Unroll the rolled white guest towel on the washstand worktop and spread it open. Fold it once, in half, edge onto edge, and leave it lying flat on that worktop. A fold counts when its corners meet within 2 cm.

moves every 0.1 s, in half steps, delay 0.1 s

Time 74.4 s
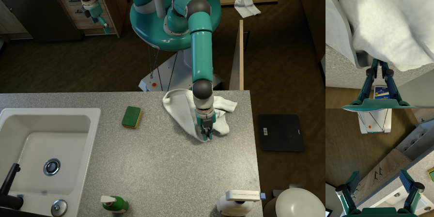C559 R402683467500600500565500424096e408622538 L512730344505593464599500513007e510648432

hold
hold
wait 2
L500500500500500500490
hold
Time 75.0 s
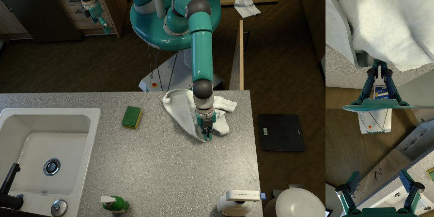C559 R402683467500600500565500424096e408622538 L512730344505593464599500513005e510648432

hold
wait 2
L500500502
hold
L500500502
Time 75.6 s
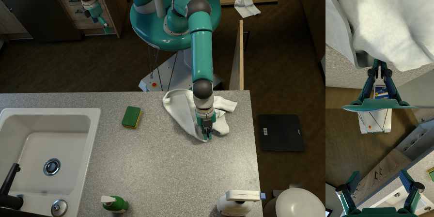C559 R402683467500600500565500424096e408622538 L512730344505593464599500513004e510648432

hold
L500500502
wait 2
L494486498500504498500
L486468496500510496500
L472440491498518494500
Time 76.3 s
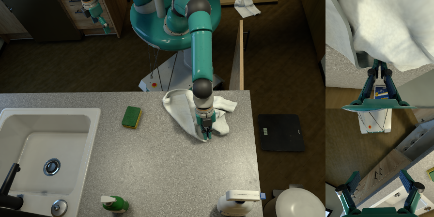C559 R402683467500600500565500424096e408622538 L511729345505593464599499512004e510647432

L460424489498526492500
L452422484496532490500
L447432482494534490500
L441446482494534490500
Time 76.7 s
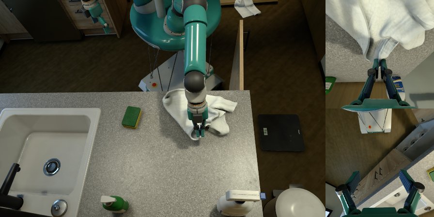C559 R402683467500600500565500424096e408622538 L503715342504592462600493493004e506644434

L439456482492536490500
L437460480492536490500
L437462480492536490500
L437472482492536488500
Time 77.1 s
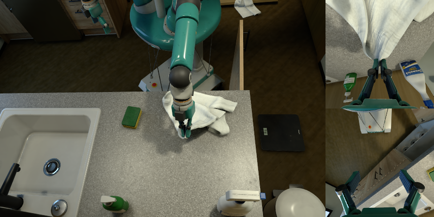C559 R402683467500600500565500424096e408622538 L490704338500590457593485468004e501643434

L438488484492536486500
L438506484490534486500
L438522484491532484500
L436532488493532482500
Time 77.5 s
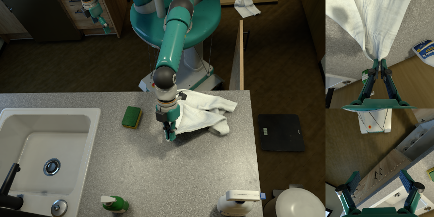C559 R402683467500600500565500424096e408622538 L476702334497588452580473446004e494646432

L436534488493534482500
L438536488491534482500
L438536488491532484500
L442542490493530484500
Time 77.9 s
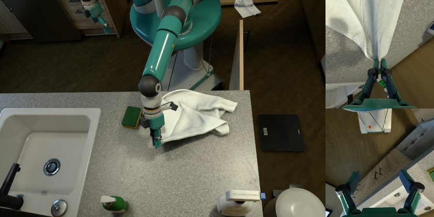C559 R402683467500600500565500424096e408622538 L462710331496585448559459430004e487651429

L448546490492530486500
L452550492492530488500
L458548495494526490500
L470538495496520494500
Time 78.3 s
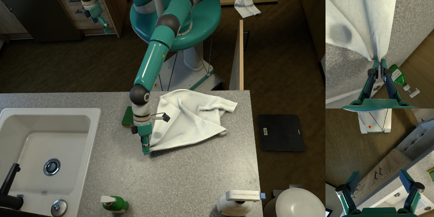C559 R402683467500600500565500424096e408622538 L450721329493583444536450421004e481658426

L482522497496512496500
L494508500498506498500
hold
L502498500
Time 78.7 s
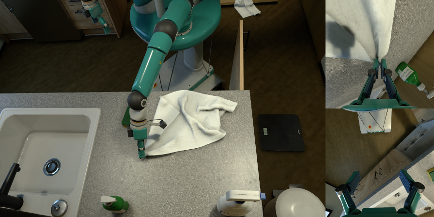C559 R402683467500600500565500424096e408622538 L445727328491582443526447419004e479662425

hold
hold
hold
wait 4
L496498500498506496500
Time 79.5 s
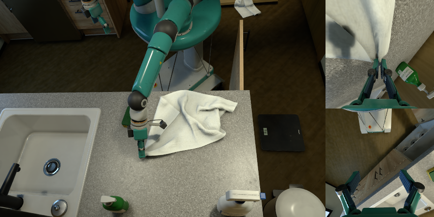C559 R402683467500600500565500424096e408622538 L445727328491582443526447419004e479662425

L494498498494512490500
L490498498493516484500
L486500498491520480500
L486500498489522478500
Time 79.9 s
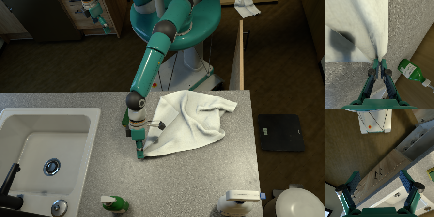C559 R402683467500600500565500424096e408622538 L443727327492580441514442420004e478662425

L486500498489522480500
L488498498493518484500
L492498498494512488510
L498496498496506492505
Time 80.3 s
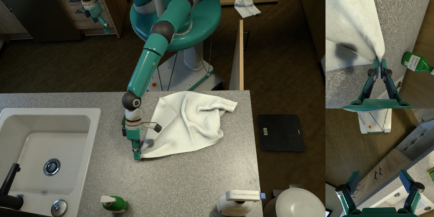C559 R402683467500600500565500424096e408622538 L440728326494577436493436423004e475663425

L500494500500502498513
L500490502
L502490502500500500512
L502490502
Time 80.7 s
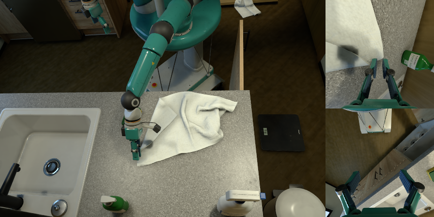C559 R402683467500600500565500424096e408622538 L440727326495577436491436424014e475663425

L500488502
L500476504
L502462506
L510446514502496502500
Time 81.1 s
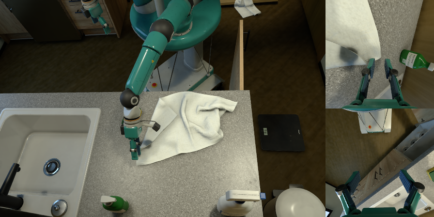C559 R401683467500600500565500424096e408622538 L440723327495577436490436424026e475662426

L517438521504492504500
L531444527508486508500
L545458531512478512500
L553468532514472514500
